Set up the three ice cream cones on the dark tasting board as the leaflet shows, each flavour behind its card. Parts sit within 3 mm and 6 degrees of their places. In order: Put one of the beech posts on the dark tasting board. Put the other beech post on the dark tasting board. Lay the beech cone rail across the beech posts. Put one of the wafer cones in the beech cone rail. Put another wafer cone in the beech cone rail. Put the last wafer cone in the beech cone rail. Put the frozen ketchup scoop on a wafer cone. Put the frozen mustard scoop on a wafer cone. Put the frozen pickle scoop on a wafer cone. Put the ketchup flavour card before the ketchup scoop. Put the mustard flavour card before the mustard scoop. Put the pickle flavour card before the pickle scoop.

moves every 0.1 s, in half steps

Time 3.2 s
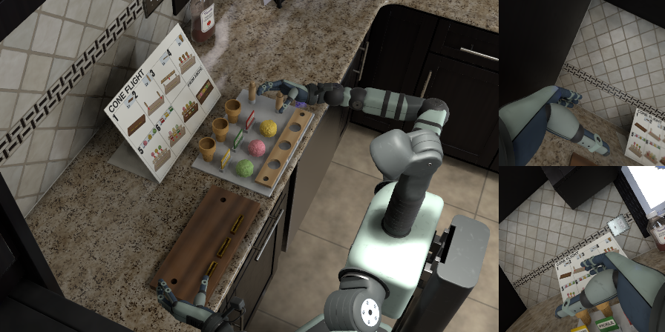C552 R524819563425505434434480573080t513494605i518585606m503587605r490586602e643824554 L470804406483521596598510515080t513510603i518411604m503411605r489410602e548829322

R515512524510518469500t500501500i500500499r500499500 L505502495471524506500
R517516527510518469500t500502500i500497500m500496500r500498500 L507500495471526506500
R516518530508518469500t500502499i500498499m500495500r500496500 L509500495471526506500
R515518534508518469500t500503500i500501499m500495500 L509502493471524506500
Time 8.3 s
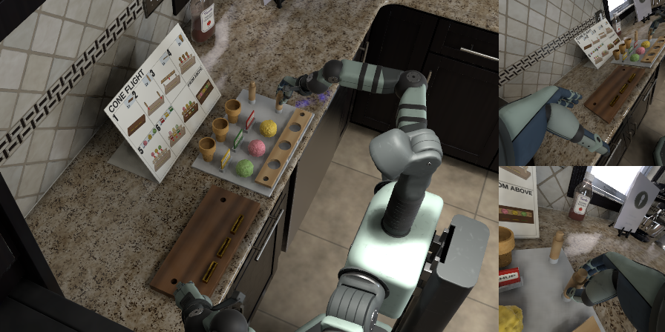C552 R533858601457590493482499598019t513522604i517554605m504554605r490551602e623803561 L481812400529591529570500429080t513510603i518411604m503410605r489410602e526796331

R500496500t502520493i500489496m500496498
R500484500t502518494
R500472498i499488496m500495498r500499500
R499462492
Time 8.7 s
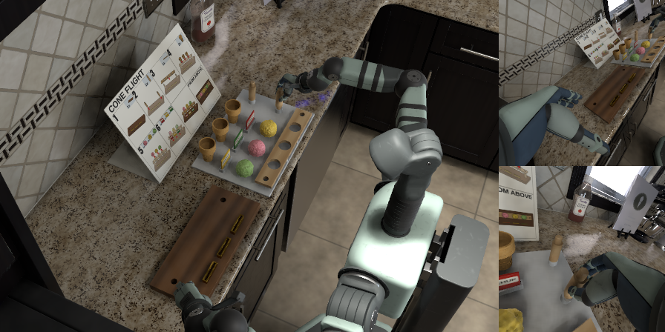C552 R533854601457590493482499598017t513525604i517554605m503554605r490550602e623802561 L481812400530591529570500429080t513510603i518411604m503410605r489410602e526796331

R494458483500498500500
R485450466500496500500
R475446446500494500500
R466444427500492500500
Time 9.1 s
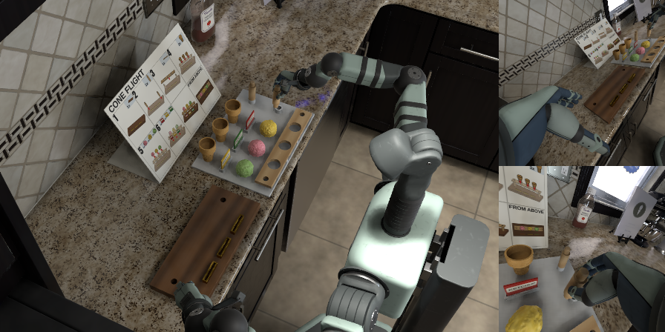C552 R529844593457590491478499598017t513525604i517554605m503554604r490549602e621798561 L481812400529591529570500429080t513510603i518411604m503410605r489410602e526796331

R461450416500492500500
R458464409500490500500
R454478407500486500500
R455488405500480500500e456474494
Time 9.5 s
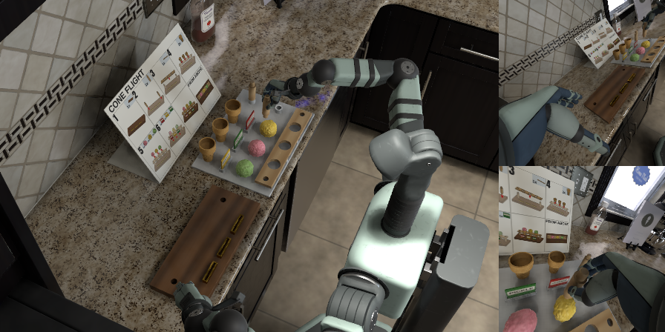C552 R520838574459590488470499595017t513525604i517554605m503554604r490549602e614790559 L481812400529591529570500429080t513510603i518411604m503410605r489410602e526796331

R455496403500478500500e456480494
R455500403498478500500e451478491
R453500403498480500500e443474488
R453500403500482500500
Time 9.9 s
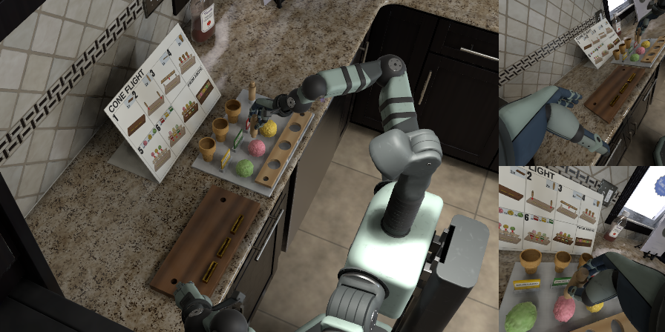C552 R510838553461590481456500590017t513525604i517554605m503554604r490549602e603785557 L481812400529591529570500429080t513510603i518411604m503410605r489410602e526796331

R453502403500482502500
R453502403500482502500
R455500403500482500500
R455500403500482500500
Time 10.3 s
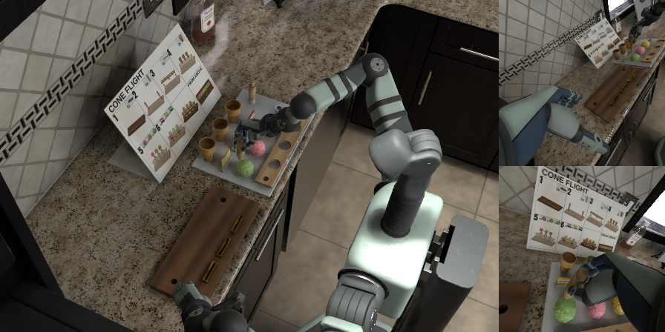C552 R500838532464590477445499583017t513525604i517554605m503554604r490549602e590779552 L481812400530591529570500429080t513510603i518411604m503410605r489410602e526796331

R455500403500482500500e430486464
R455502403498482500500e431492462
R455502405498482502500e433492458
R455500405500482502500e434492453
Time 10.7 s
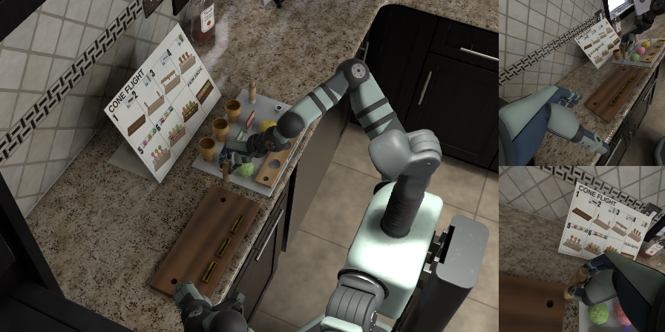C552 R490839511467590472434499575017t513525604i517554605m503554604r490549602e575776543 L481812399530591529570500429080t513510603i518411604m503410605r489410602e526796331

R455500405500482500500e434496449
R455502403500482500500
R455502403500482502500
R455500405500482502500
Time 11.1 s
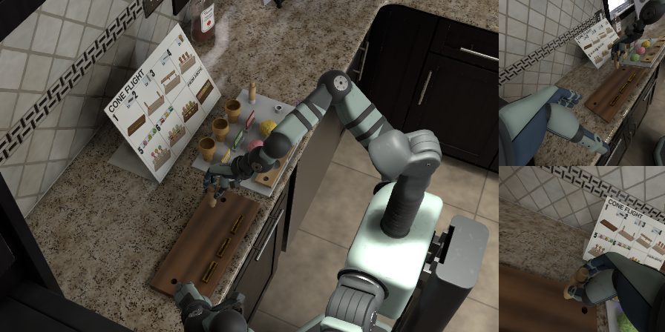C552 R481839490471590468425499566017t513525604i517554605m503554604r490549602e562775531 L481812399530591529570500429080t513510603i518411604m503410605r489410602e526796331

R455500405498482500500
R457502405498482500500
R455502403500482502500e451516433
R455502405500480502500e453520433
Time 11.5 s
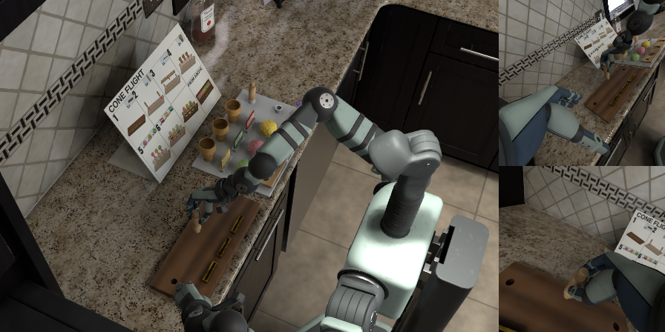C552 R471840469476590464417499556017t513525604i517554605m503554604r490549602e552776517 L481812399529591529570500429080t513510603i518411604m503410605r489410602e526796331

R457502405500478500500e459522432
R458506411500480500500
R461510416500486502500
R464518422500490502500
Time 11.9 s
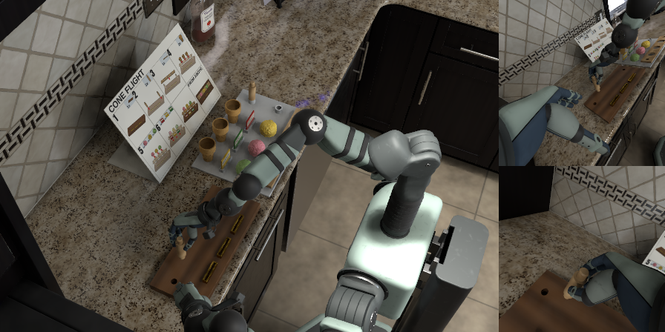C552 R462842450480590462410499545017t513525604i517554605m503554604r490549602e544781502 L481812399530591529570500429080t513510603i518411604m503410605r489410602e526796331

R469528431
R477532446498496500500
R487530464498496502500
R494528485
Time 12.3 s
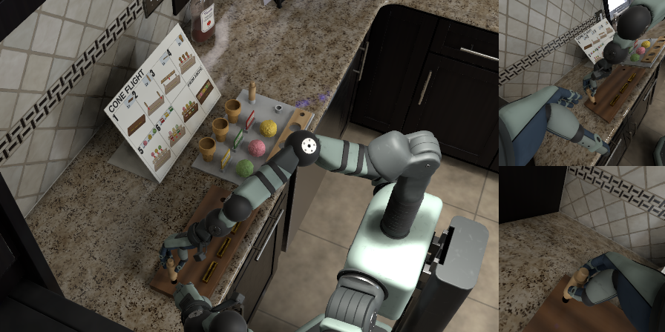C552 R457849440482590461409500541017t513525604i517554605m503554604r490549602e540787491 L481812399530591529570500429080t513510603i518411604m503410605r489410602e526796331

R501524496
R504512501 L504498503
R504504501
hold
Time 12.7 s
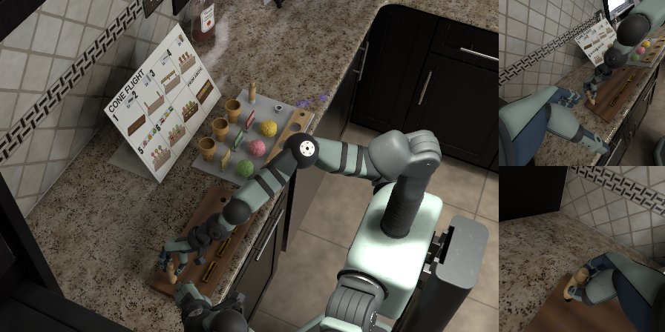C552 R457851440481590460409499541017t513525604i517554605m503554604r490549602e540789490 L481812400529591529570500429080t513510603i518411604m503410605r489410602e526796331

hold
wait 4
R505496505
hold
hold
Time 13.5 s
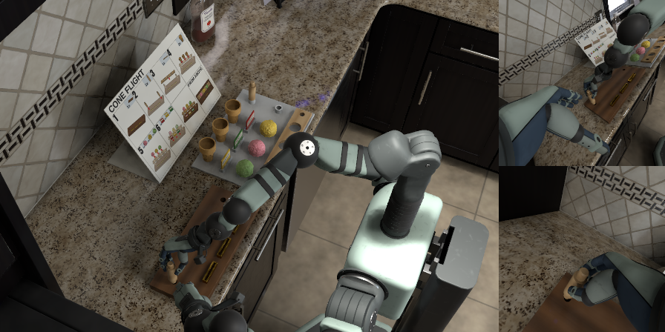C552 R457851440481590461409499541017t513525604i517554605m503554604r490549602e540789491 L481812399530591529570500429080t513510603i518411604m503410605r489410602e526796331

hold
R504500503502500500500
R506502503
R505502505
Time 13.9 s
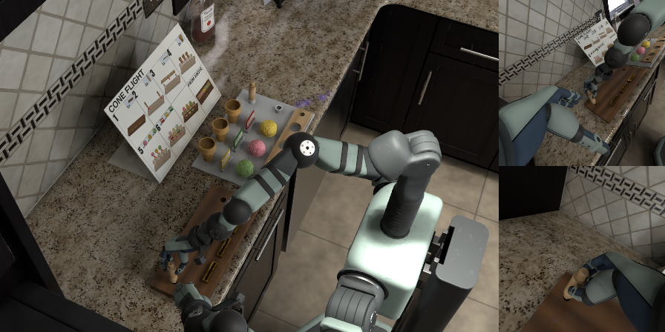C552 R457852440481590461409499541017t513525604i517554605m503554604r490549602e540789490 L481812399530591529570500429080t513510603i518411604m503410605r489410602e526796331

R505502507502500500500
R505502507
R504502503
R502504500
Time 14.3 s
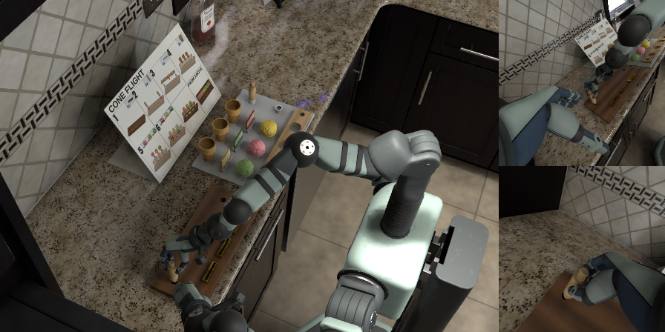C552 R457853441481591462409498541017t513525604i517554605m503554604r490549602e540789491 L481812400530591529570500429080t513510603i518411604m503410605r489410602e526796331

R504506501
R504508501
R504508503
R504508503
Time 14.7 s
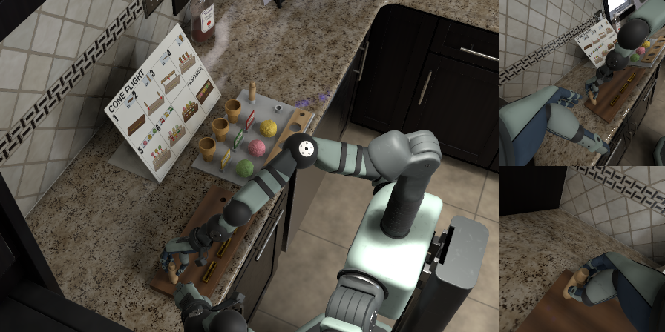C552 R457855441481591462409499541017t513525604i517554605m503554604r490549602e539790491 L481812399530591529570500429080t513510603i518411604m503410605r489410602e526796331

R504508503
R502508500
R502508500
R504508501
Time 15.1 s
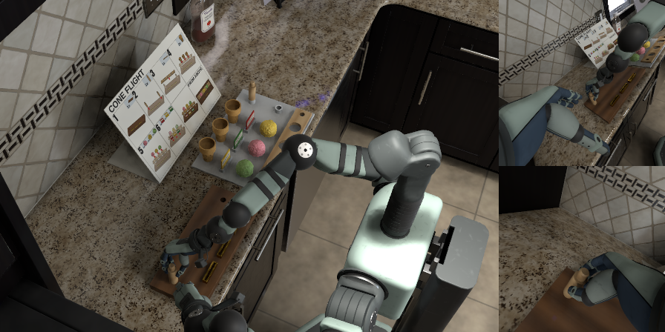C552 R457857441481591462409498542017t513525604i517554605m503554604r490549602e539791491 L481812399530591529570500429080t513510603i518411604m503410605r489410602e526796331

R504508501
R504506501
hold
hold
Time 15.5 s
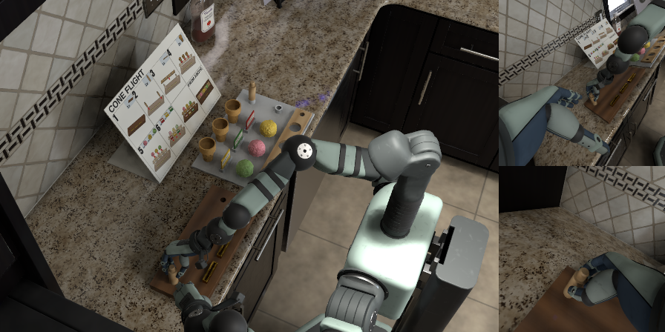C552 R457858441481591462409498541017t513525604i517554605m503554604r490549602e539792491 L481812399530591529570500429080t513510603i518411604m503410605r489410602e526796331

Rt502512497i500490497m500496499
R504500503t501504499i500497499m500499500
Rt500499500i500501500m500501500
Rr500501500
